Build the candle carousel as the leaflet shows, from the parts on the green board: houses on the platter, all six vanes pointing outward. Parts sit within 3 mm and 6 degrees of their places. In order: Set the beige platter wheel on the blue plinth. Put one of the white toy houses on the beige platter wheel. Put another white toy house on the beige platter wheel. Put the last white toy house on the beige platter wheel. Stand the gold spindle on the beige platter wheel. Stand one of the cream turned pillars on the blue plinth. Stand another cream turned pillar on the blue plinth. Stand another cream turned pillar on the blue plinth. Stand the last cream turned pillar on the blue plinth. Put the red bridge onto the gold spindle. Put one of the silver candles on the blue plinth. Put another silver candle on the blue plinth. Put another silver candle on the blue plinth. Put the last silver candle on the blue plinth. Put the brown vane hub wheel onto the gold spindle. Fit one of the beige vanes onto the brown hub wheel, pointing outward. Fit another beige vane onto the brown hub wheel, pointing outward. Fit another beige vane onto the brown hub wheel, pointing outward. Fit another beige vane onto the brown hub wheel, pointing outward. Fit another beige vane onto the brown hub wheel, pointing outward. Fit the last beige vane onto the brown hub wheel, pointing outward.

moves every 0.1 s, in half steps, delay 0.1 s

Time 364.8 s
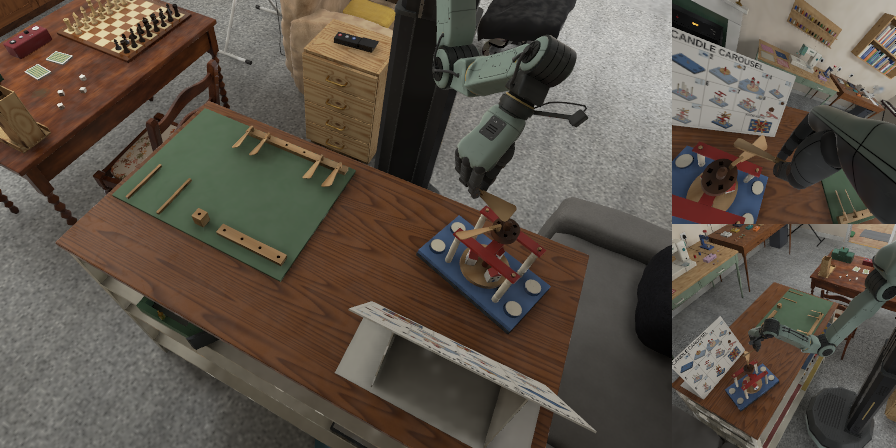C555 R582669388510599495417505444000t519545648i522567650m508554577r487551568e582661479

R577502445498492498500
R564516457
R548530468498496500500
R526538482
R510538494
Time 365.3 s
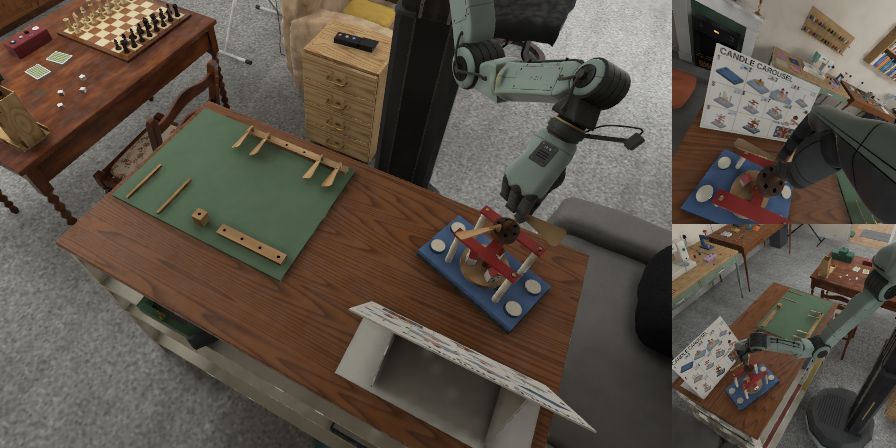C555 R601672374510599496421505439000t519545648i522567650m508554577r487551568e591653471

R500532500
R498522500t502505498i501494498
R498510500t502503499i501497499m500500501r500500501
Rm500499503r500499503
Rm500499504
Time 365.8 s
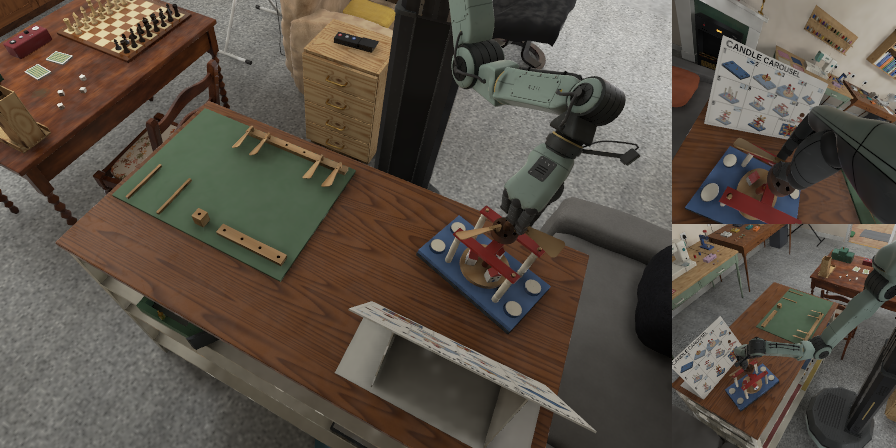C555 R603679373510599495421505439000t520545648i522567650m508554577r487551568e591654473

Ri500497499r500499503
hold
hold
R500502502496502502500m500500501r500500501
R502506506490504508500
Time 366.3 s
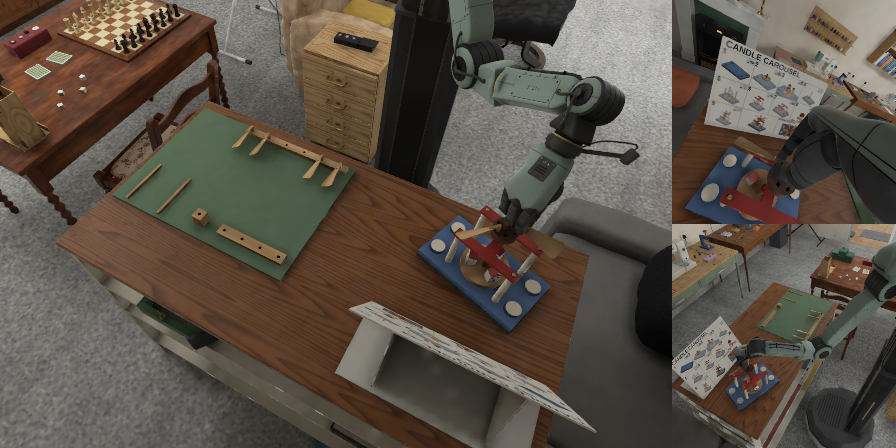C555 R603679373510599495421505439000t520545648i522567650m508553581r487550572e591655473

R502506506488502510500
hold
R500502500498500502500
R500508500
R500510500
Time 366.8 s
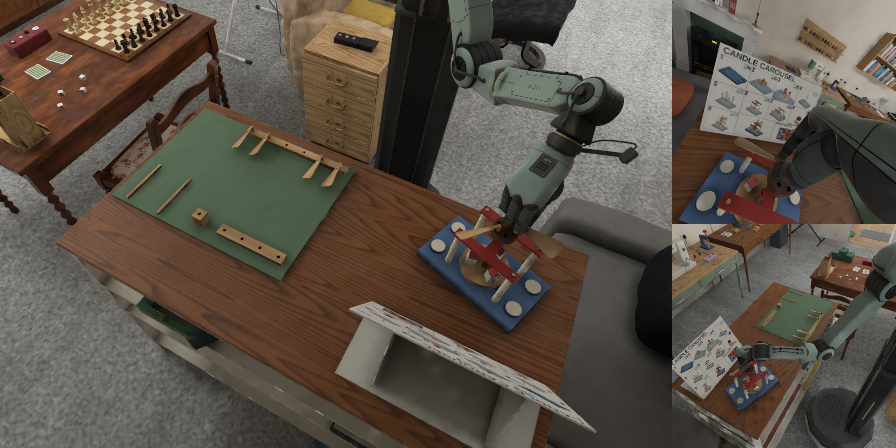C555 R603680374505599488420497440000t520545648i522567650m508553581r487550573e591657476

R500508500
R500508502
R500510502
R500510500
R502508498
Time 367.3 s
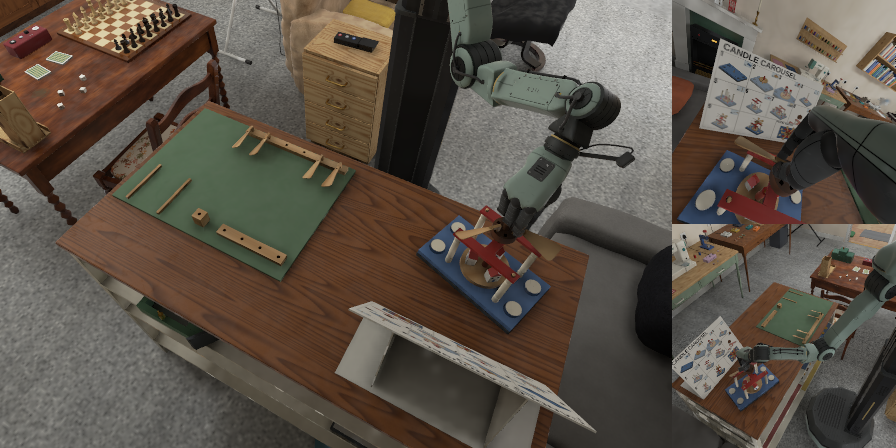C555 R603682374505599488420497440000t520545648i522567650m508553581r487550573e591657477

R502508500
R500508500
R500506502t500503500m500500501
hold
R500500500
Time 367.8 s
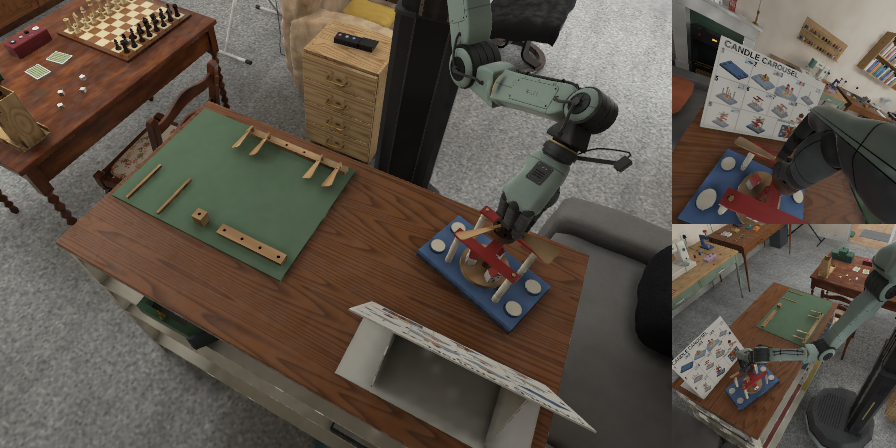C555 R603685374505599488420497440000t520545648i522567650m508553582r487550573e591658478

hold
hold
hold
Rt500501500i500499500
Rt500499500i500501500
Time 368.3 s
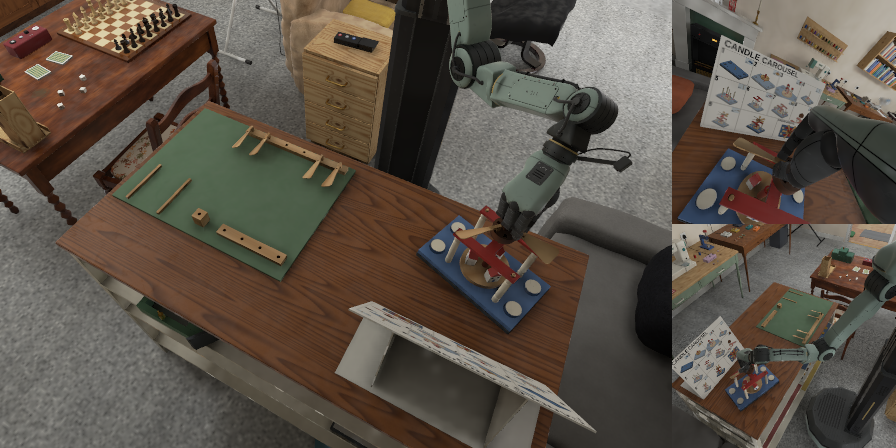C555 R603685374505599488420497440000t520545649i522567650m508553582r487550573e591658478

hold
Rt500499500i500501500
Rt500499500i500501500
Rt500497500i499503500
Rt500496500i499504500
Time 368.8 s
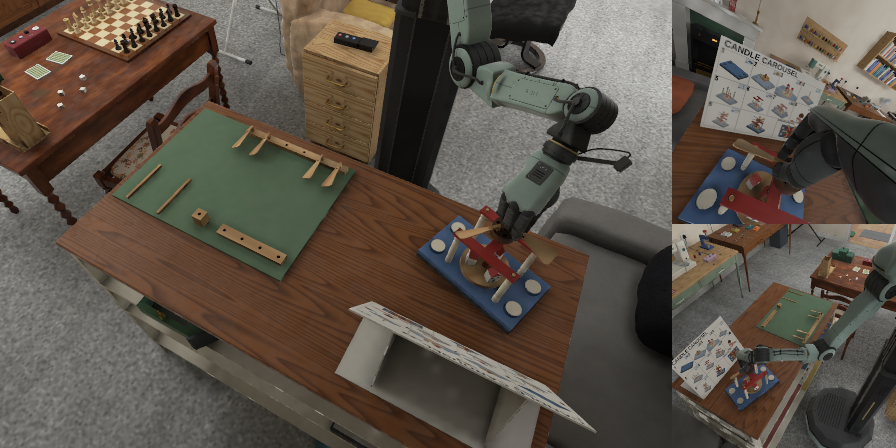C555 R603685374505599488420497440000t520543649i522569650m508553582r487550573e591658478

Rm500500503r500499503
Rr500499505
Rr500499505
Rm500500503r500499504
hold
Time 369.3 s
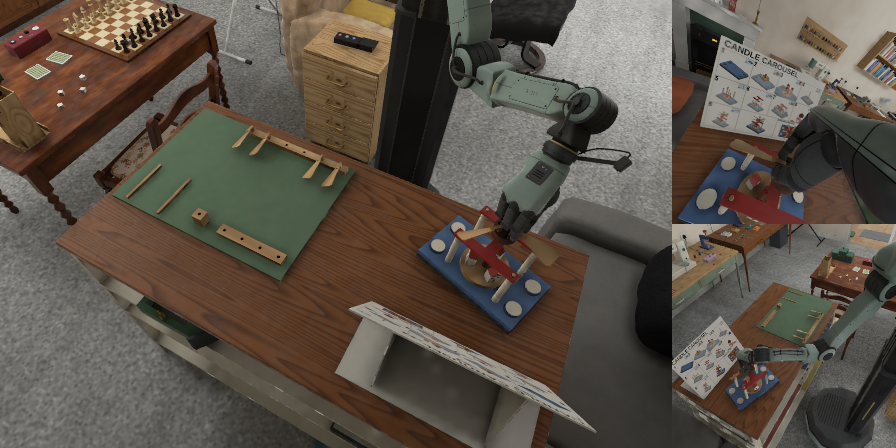C555 R603685374505599488420497440004t520539649i521573650m508553585r487549577e591658478

Rm499500503
hold
Rm500500502
R500486500
R498470500
R490458508500498500500t500497500i500503500
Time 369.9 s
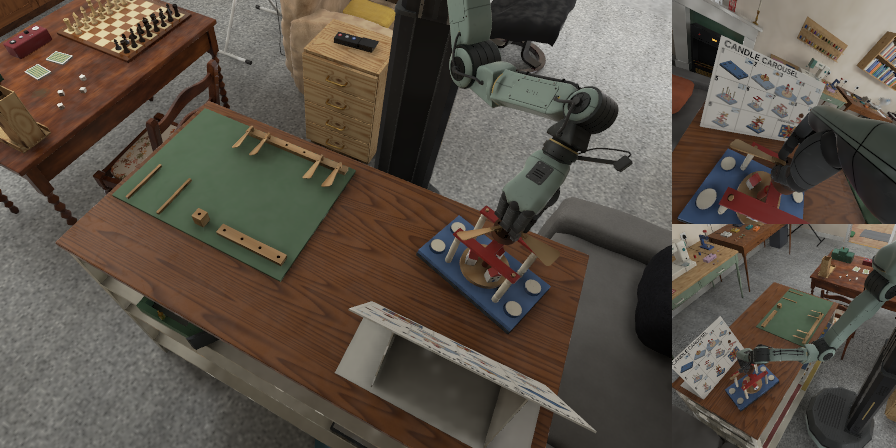C555 R603684374505599488420497440004t520539649i521573650m508553589r487548579e591658478

R480452518502494502500
R464452534504484504500
R450456546506474504500
R441468551508468506500
R439476551508466506500
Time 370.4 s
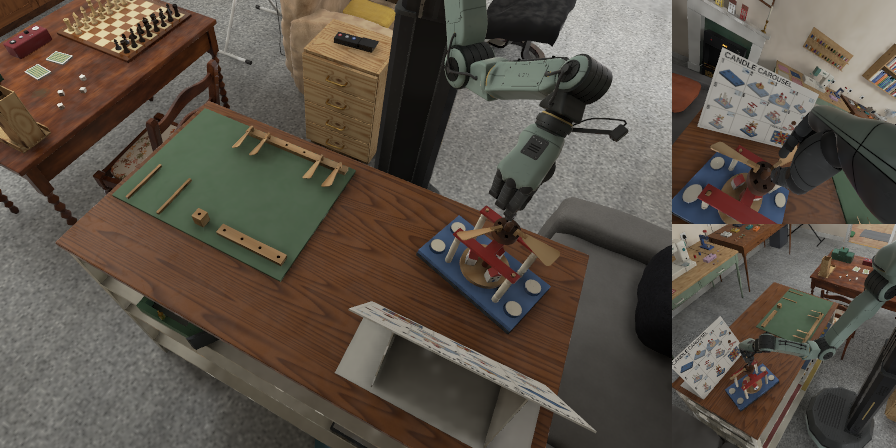C555 R596671381504599490428496431009t519537649i521576650m508553590r487548579e587660480

R439486553508466506500
R437494557508464508500
R433500561506464508500
R429506563506466508500
R427512565506466508500
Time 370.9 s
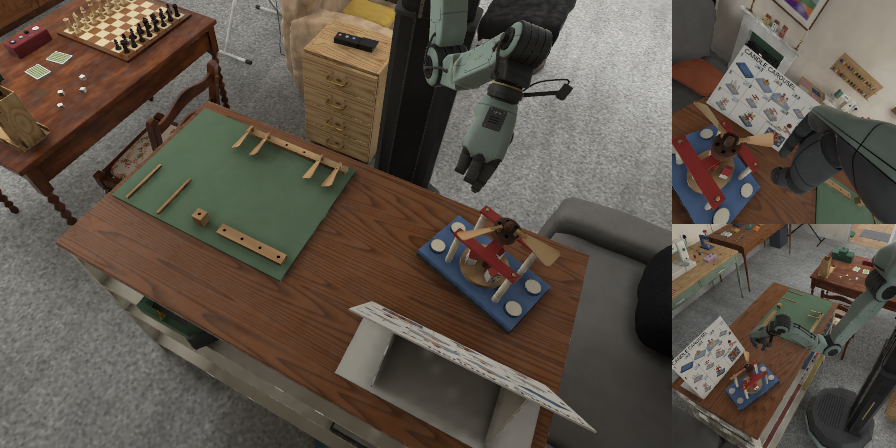C555 R578668396499600497455497411009t519536649i521576650m508553590r487548579e576668491

R427516565506466510500
R427522567504466510500
R427526567502466510500
R427530567502466510500
R427534567502466510500
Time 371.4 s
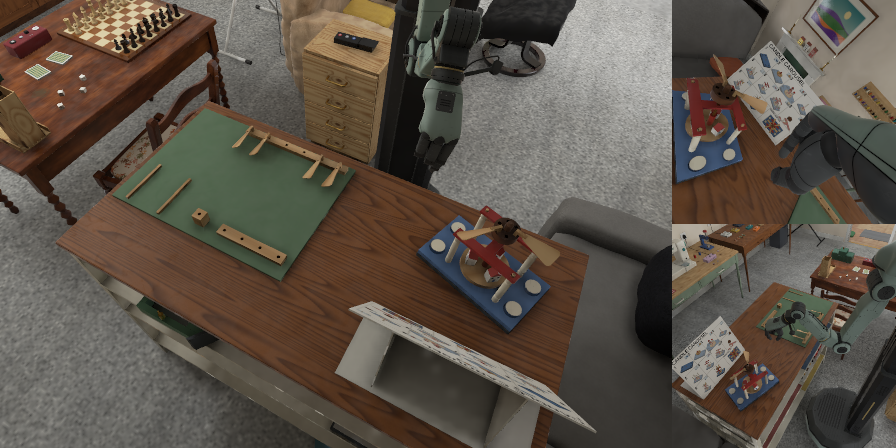C555 R557673414491600498487497401009t519536649i521576650m508553590r487548579e567674510

R429538567502466510500
R429542567502466510500
R431544565502466510500
R431546563500466510500
R433546561498464510500
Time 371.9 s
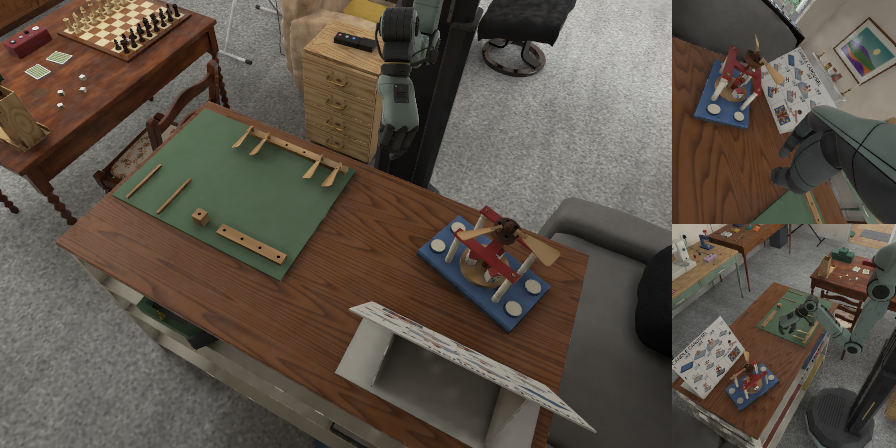C555 R537683433483598494520498402009t519536649i521576650m508553590r487548579e566676528

R435548561498464510500
R439548557498466510500
R441550555498466510500
R443548551498466510500
R446548549498466510500
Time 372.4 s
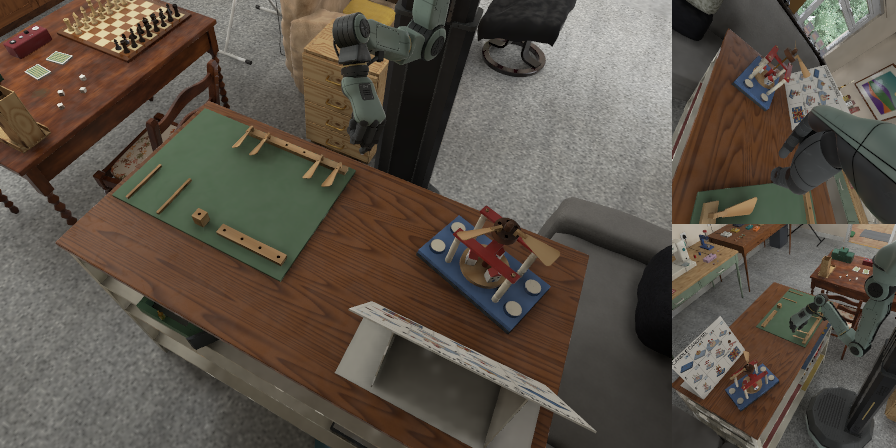C555 R520696449478596484552497415009t519536649i521576650m508553590r487548579e570676534

R450548548498466510500
R452548546496464510500
R454548544496464508500
R456548542496466506500
R456552540496470506500
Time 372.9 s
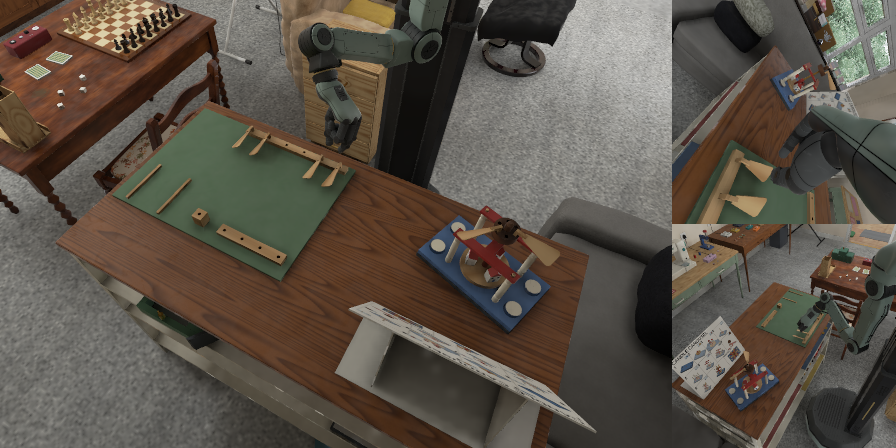C555 R506709461478593471577498437009t519536649i521576650m508553590r487548579e566676531

R460554536498476506500
R472546526500486504500
R484534514
R494520506
hold
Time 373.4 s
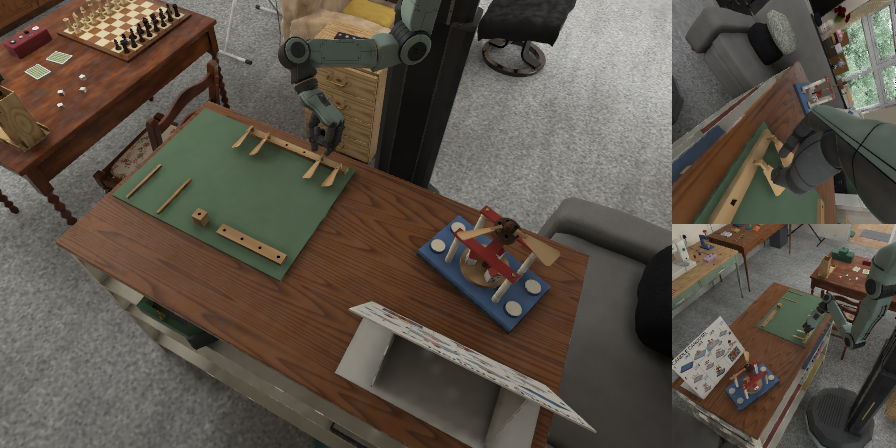C555 R497722469481591463588499452009t519536649i521576650m508553590r487548579e559676529

hold
R500510500
R500522498
R500528498
R500530500
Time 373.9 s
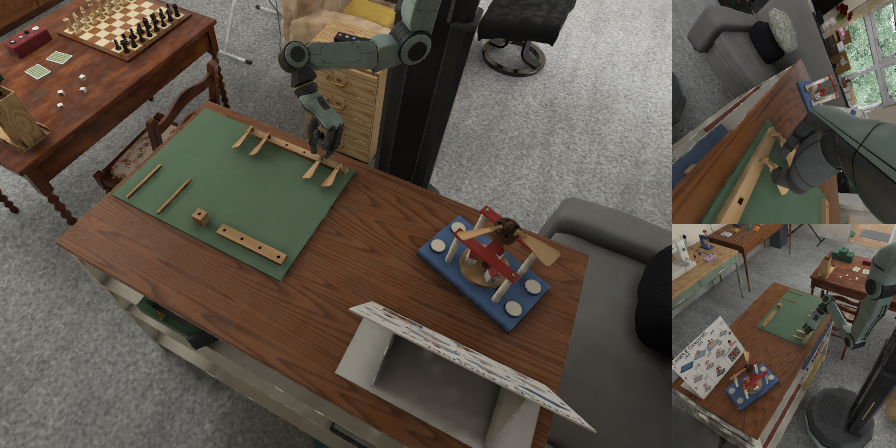C555 R497725469480591464587500451009t519536649i521576650m508553590r487548579e559676529

R500522500
R500514500
hold
hold
Rt500504500i500498500
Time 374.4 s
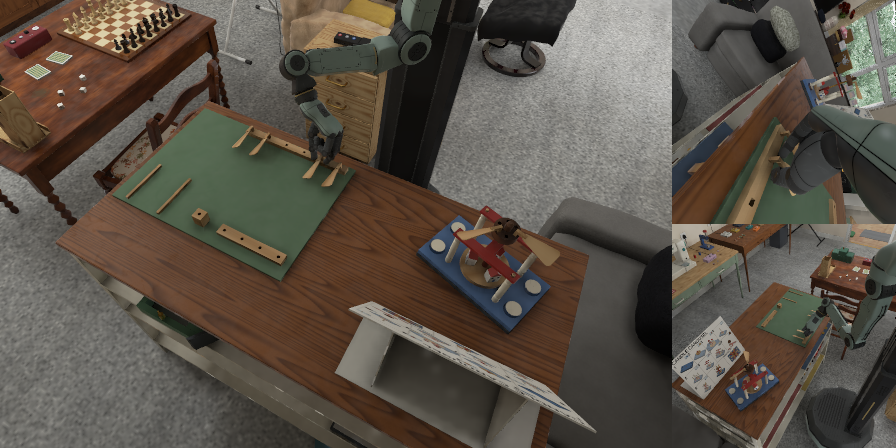C555 R496730469480591464587500451009t519536649i521576650m508553590r487548579e559676529

Rt500507500i500495500
Ri500495500
Rt500506500i501494500
Rt500505500i501494500
Rt500501500i501494500
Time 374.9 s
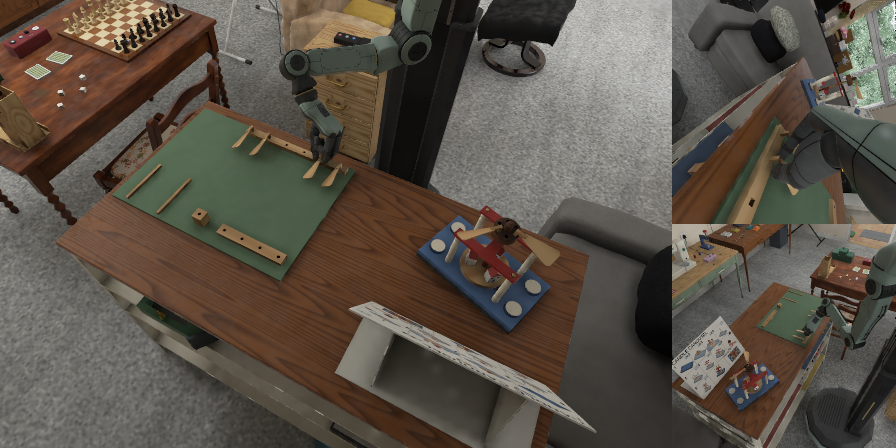C555 R496730469480591464587500451000t520543649i521570650m508553590r487548579e559676529

Rt500500499
Rt500506498i500496498m500500499
Rt501511497i501493497m500499496r500500497
Ri501495498r500500496
Rt500506499i501497499m500500496
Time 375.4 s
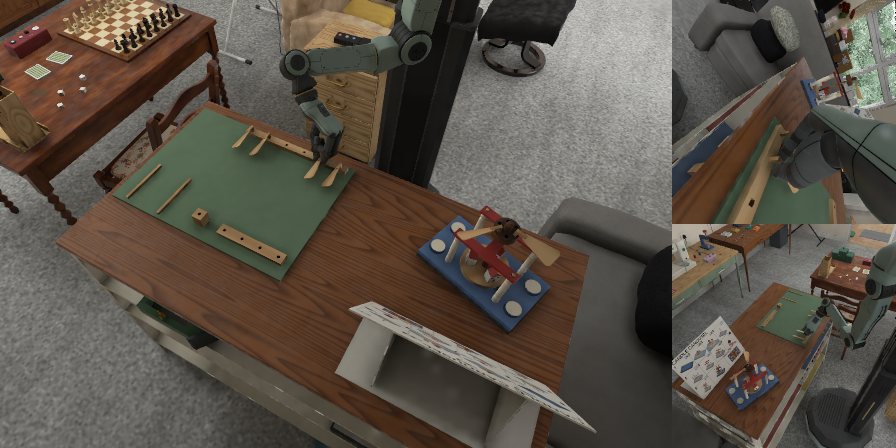C555 R496730469480591464587500451000t520545649i522567650m508553588r487548579e559676529

Rt500504499m500500496r500500497
Rr500501497
Rm500500498
hold
R500498500
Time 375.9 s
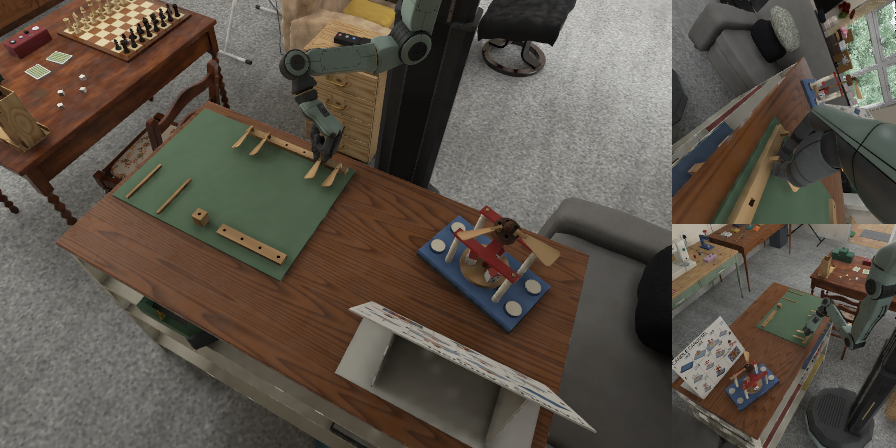C555 R496730469480591464587500451000t520545649i522568650m508552583r487549573e559676529

R500486500
R502470496
R514458488
R528454478
R544450462
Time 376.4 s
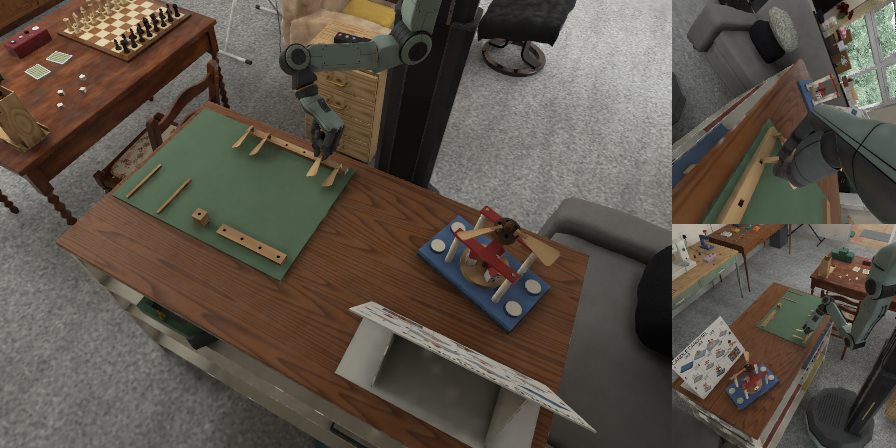C555 R497726468480591464587500451000t519545649i522568650m508552582r487549573e560676529

R554444451500498498500t501505498i500495498
R561444443500496498500
R563444439498496498500
R563444437498496498500t501506499i501495499m500500499r500501499
R563446435498496496500t501507498i501494498m500501498r500501498
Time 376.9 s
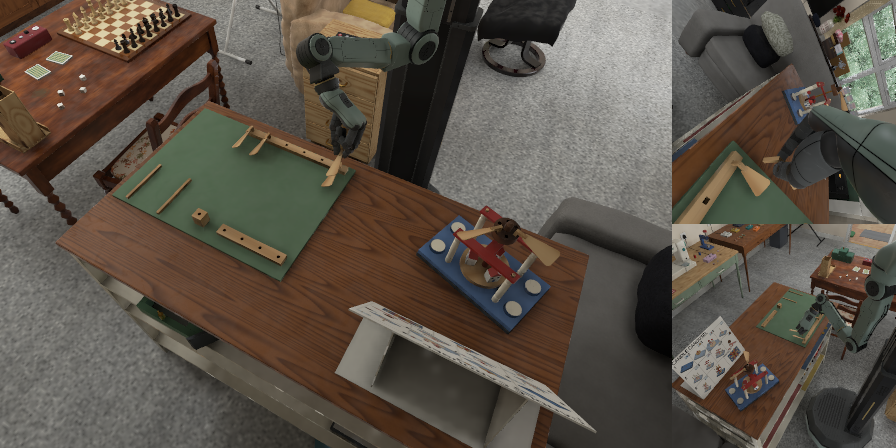C555 R513710454481592465588500453000t519545648i522567650m508552582r487549573e564676529

R561448433i501493498m500500497r500501498
R561448431498496498500t501508498i501492498m500500497r500501497
R561450431498496498500m500500497
R561452429496496496500m500501497r500501498
R561454427i501492497r500501498
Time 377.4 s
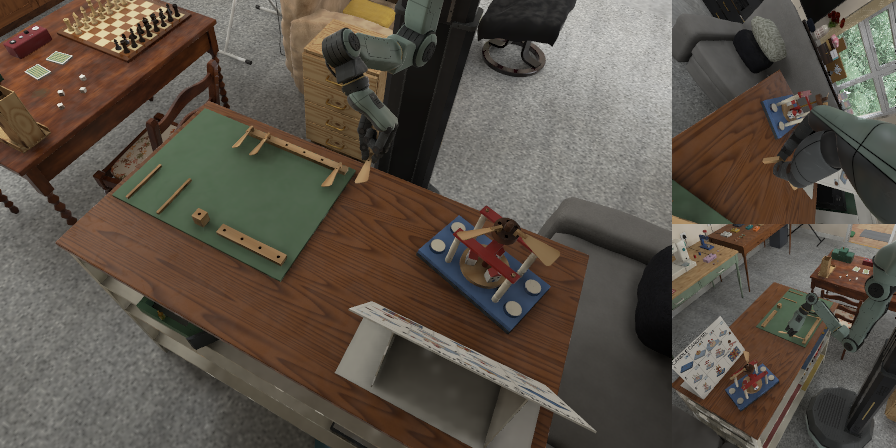C555 R530695436483592464589499455000t519546649i522567651m508553579r487551569e562676525

R561454427498496496500
R561454427
R561456425498496498500
R563460425498496498500
R565462425498496496500
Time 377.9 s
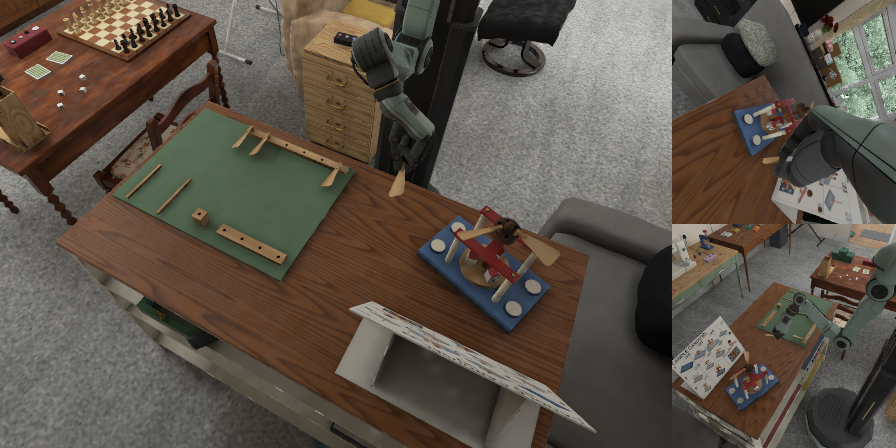C555 R545684419485592464591498458000t519545649i522567650m508554577r487552567e558674512

R565464423
R565466423498496498500
R567470425498496498500
R569476425498496498500
R573480425
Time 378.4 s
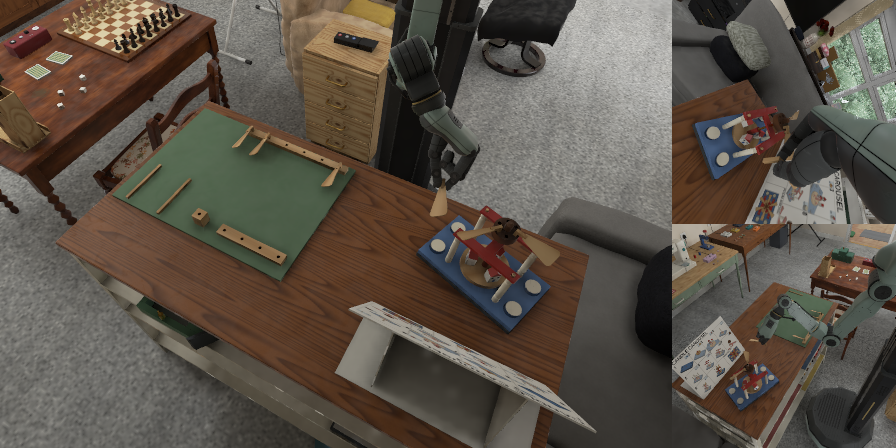C555 R566674396488592463592496461000t519545649i522567650m508554577r487552567e559668494

R575486427498498498500
R577494431498496496500
R577504439
R568514451
R558522465
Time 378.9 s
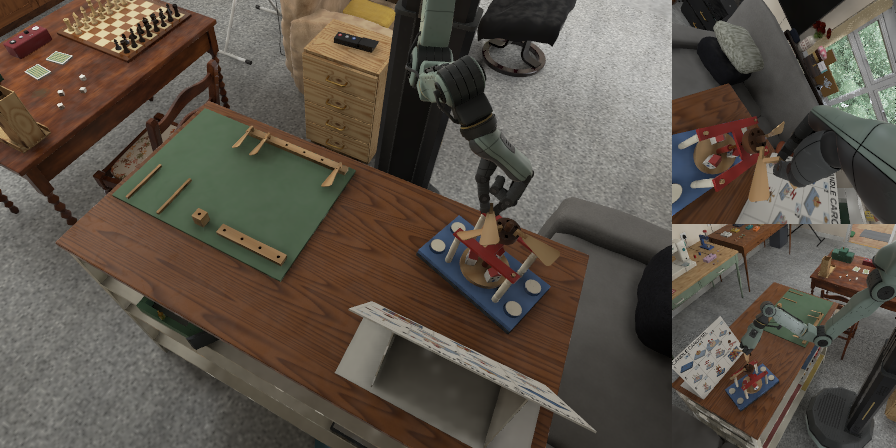C555 R587671377491592463593494463000t519545649i522567650m508554577r487552567e566662479

R542528478
R524532490
R510528496
R500520498t502507498i501494498m500500499
R498510500498498500500t502505499i501496499m500500501r500499502
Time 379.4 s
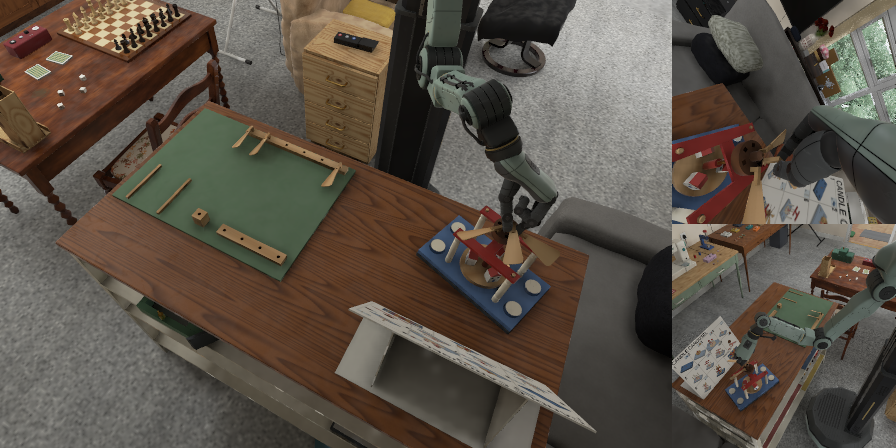C555 R597678372491592463593494463000t519545649i522567650m508554577r487552567e570661478

Rt502504499m500499503r500499503
R500500500m500499504r500498504
Rm500499504
hold
hold
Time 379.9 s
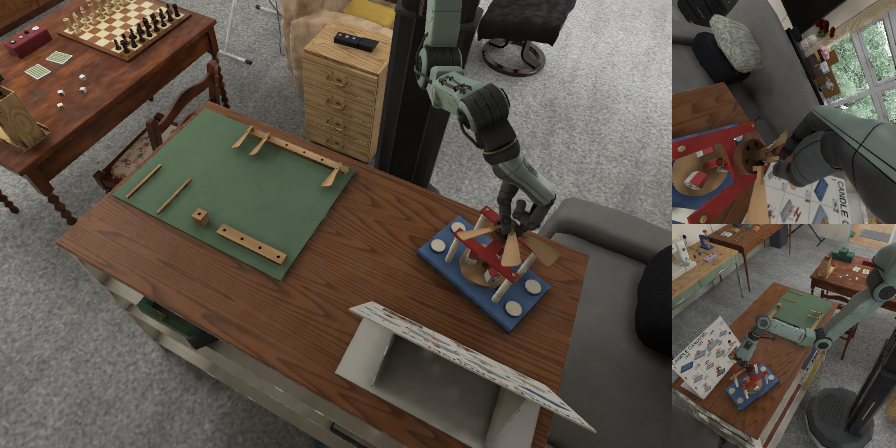C555 R597680372491592462593494464000t520545649i522568650m508553580r487550571e570661479

R500502500500502500500
R500502498498506502500
R500504498498508504500
R500504498498510504500
R500504500498508504500
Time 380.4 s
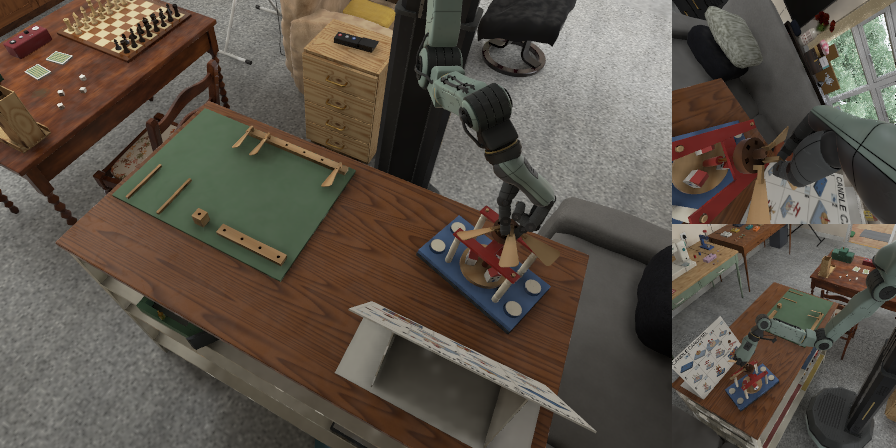C555 R596680372488591461592495460000t520545649i522568650m508553581r487550572e570662480

Rm500500501r500500501
R500502500
R500506500
R500510500
R500510500
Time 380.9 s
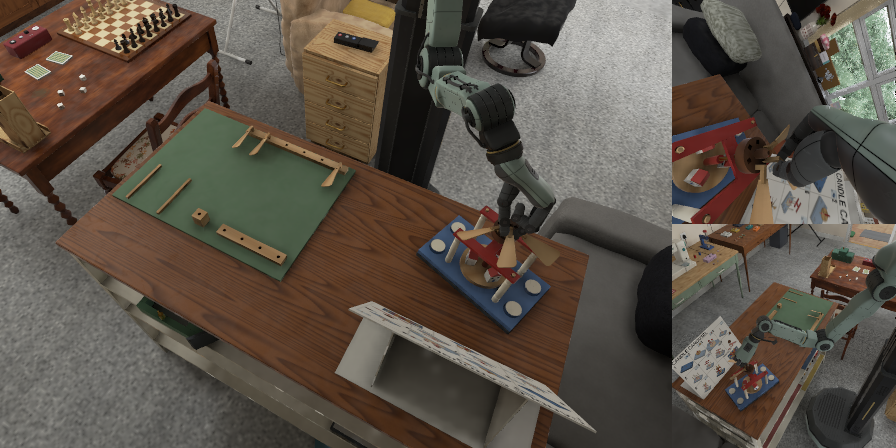C555 R596682372486591461591496458000t520545649i522568650m508553582r487550572e571663481

R500510500
R500512502
R500512502
R500510502
R500508500
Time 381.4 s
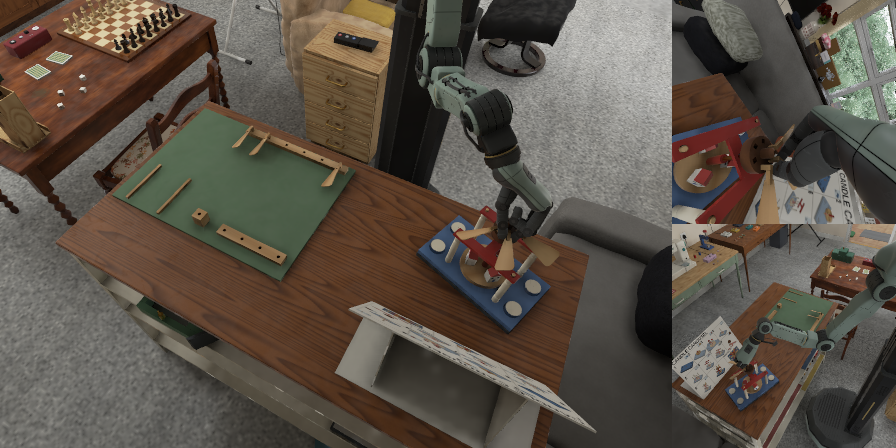C555 R596685372486591461591496458000t520545649i522568650m508553582r487550573e571663482

hold
hold
hold
R500502502496500500500
R498504502486502498500
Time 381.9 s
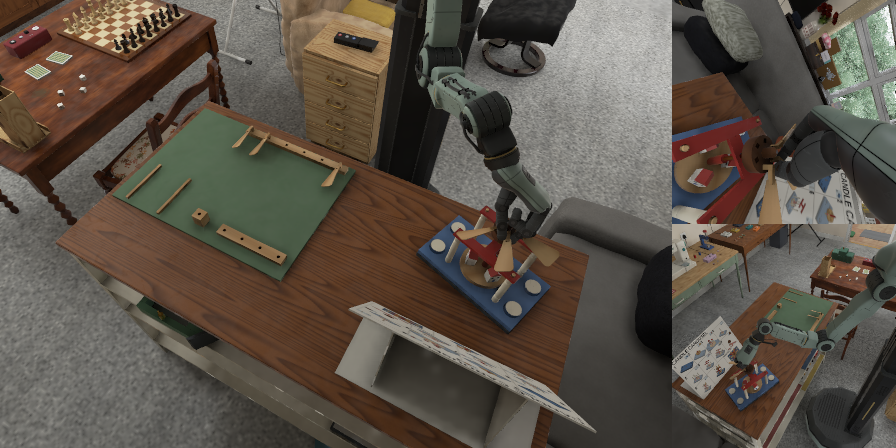C555 R597685372486591461591496458000t520545649i522568650m508553582r487550573e571664483

R498506502484502498500
R500506502
R502508502496500500500t501505498i500494498m500500499
R500500498500500500500t502506498i501493498m500500498r500500499
Rm500501497r500501498
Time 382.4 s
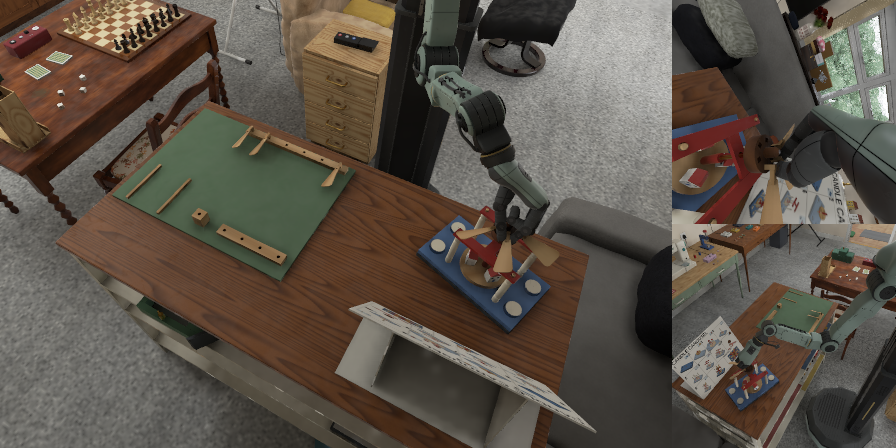C555 R596686372486587453590491457000t519545649i522567650m508553582r487550573e571666488

hold
Rm500500498r500501498
hold
hold
R500498500498500500500t501504499i500496499
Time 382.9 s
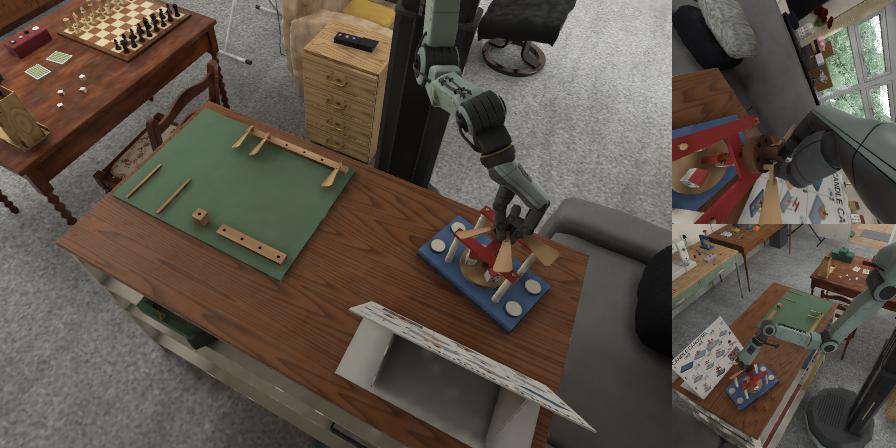C555 R596686372486588454590492457000t520545649i522567650m508553579r487551570e571666487

R500496500m500500502r500499502
R500490500
R500488500m500500503r500499502
R500488500
R500492500
